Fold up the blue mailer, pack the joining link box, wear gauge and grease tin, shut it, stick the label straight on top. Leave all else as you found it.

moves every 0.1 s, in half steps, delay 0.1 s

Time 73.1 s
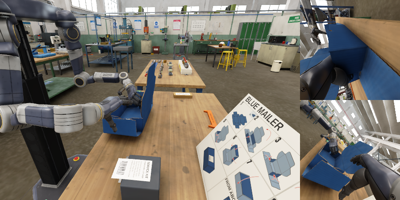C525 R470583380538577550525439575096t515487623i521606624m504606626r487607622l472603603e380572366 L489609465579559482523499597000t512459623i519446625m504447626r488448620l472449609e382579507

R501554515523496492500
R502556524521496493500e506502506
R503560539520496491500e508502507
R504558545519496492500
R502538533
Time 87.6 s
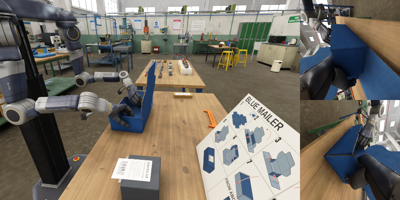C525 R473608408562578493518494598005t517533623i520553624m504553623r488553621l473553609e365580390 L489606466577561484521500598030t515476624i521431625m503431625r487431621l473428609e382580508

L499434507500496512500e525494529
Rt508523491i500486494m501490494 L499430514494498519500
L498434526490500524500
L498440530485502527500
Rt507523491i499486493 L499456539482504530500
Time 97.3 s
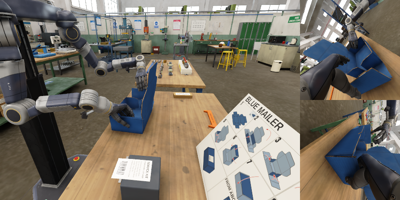C525 R473608408561578488519500598003t513531624i517549624m504549622r488549620l472549609e365580390 L488589482521590461515536592096t515512623i521394624m504393625r488393622l473398604e411566530

L499512507486500503500
Rm501492495l499501500 L500512504486500503500
L500512504488500502500
L499514503488500502500
Rt504529489l501500500 L500514500488500502500
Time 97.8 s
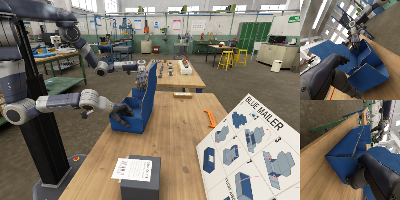C525 R473608408561578488519500598003t514531624i517549624m505549622r488549620l471550609e365580390 L489593483518584450513548586096t515512623i521394624m504393625r488393622l473398604e411566529

L499514498490500503500
L499514498490500503500
L497512499489500501500
L498510501488500502500
L500508500483500502500
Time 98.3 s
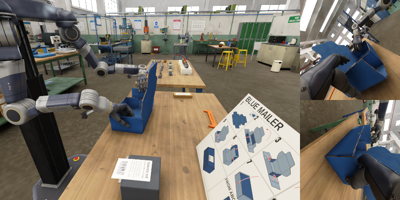C525 R473608408561578488519500598003t513531624i517549624m505549622r488549620l472550609e365580390 L489596482517580442513557581096t515512623i521394624m504393625r488393622l473398603e412566528

L501508502481500503500
Rm500491494l501499499 L499506503480500504500
L499506503475500505500
L499506503473500505500
Rm500491495l499500500 L501504502473500505500
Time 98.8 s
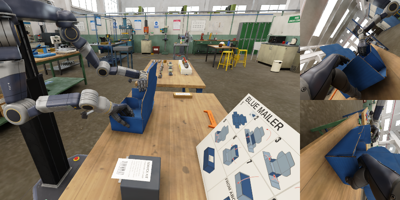C525 R473608408561578488519500598003t513531624i517549624m505549622r488549620l473549609e365580390 L489598482514567427510573568096t515512623i521394624m504393625r488393622l473398603e415565526

L501502502483500502500
hold
hold
hold
Rm500490494l498500500
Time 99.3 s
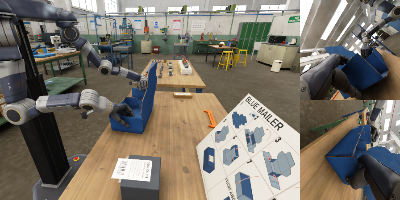C525 R473608408561578488519500598003t513531624i517549624m505549622r488549620l472550609e365580390 L489598483513559420509579560096t515512623i521394624m504393625r488393622l473397603e420563525

hold
Rl501499500
hold
L498498501
Ri503489495l499500500
hold
Ri501491496l498501500
Rt504529489i498497498
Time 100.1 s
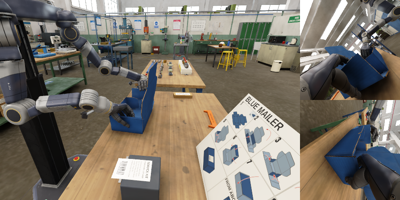C525 R474608408561578488519500598003t514531624i522549624m505549622r488549620l470550609e365580390 L489598483513559420509579560096t515512623i521394624m504393625r488393622l472397603e419563525

Ri498496498m500490493r501496497l502500500
Ri499494497
hold
hold
hold
hold
hold
Rr500497498l499499500
hold
hold
hold
hold
hold
hold
hold
hold
hold
hold
hold
Rt505528489
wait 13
L495510503
L492520507500502500500
L493514499500504500500
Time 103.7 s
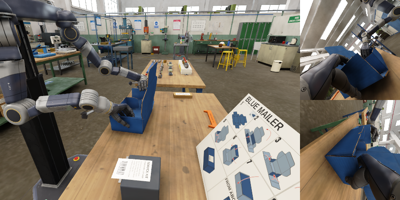C525 R473608408561578488519500598003t514531624i521550624m505549621r488550619l471549609e365580390 L489599483513559420509579560096t515512623i521394624m504393625r488393622l472397603e420563525

L493502488499506498500
Rt506528489i499494498m500490494l501499499 L491488471496504497500
L489476456494502497500
Rm501488493 L492464456493502499500e476520493
Rm503486491 L496454463492502502500e482514496
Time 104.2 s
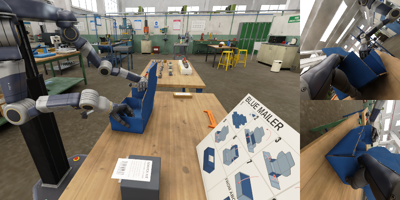C525 R473608408561578488519500598003t514531624i521550625m502549621r488550619l471549609e365580390 L487598478511557418512581558096t515512623i521394624m504393625r488393622l472397603e419564523

L498458467494500501500e486510492
Rm501488493 L500468466496500500500e492508489
L500478466496500500500e496506489
Ri499493497m500489494l501500500 L500486466494500501500
L500492466t500497501
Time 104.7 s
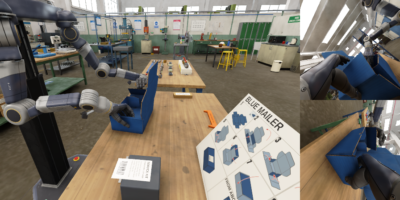C525 R474608408561578488519500598003t515531624i521550625m505549622r488549619l472549608e365580390 L487589469509553416512583554096t515514622i521394624m504393625r488393622l472397603e415567521

L497496470497500499500
L495502473t500496501
L495508478
L495508487
L496504493
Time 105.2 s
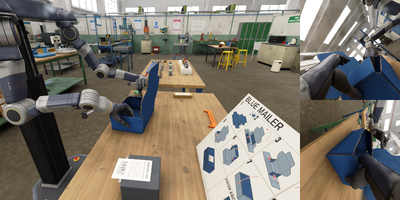C525 R474608408561578488519500598003t515531624i520550625m505549622r488549619l472549609e365580390 L486589461510552415511584552096t514514622i521394624m504393625r488393622l472397603e414569518

Lt502495502
L497500495498500501500t503494502
Lt503493502
L497502495
Lt504492502
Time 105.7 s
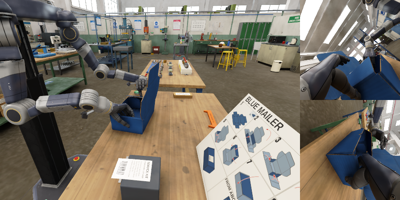C525 R474608408561578488519500598003t515531624i520550625m505549622r488549619l472549609e365580390 L486589461510552415511584553096t514514622i521394624m504393625r488393622l472397603e414569518

Lt504493502
Lt504494501
Lt504496501
hold
Lt502492503i500509501m500506500r500506500l500505503
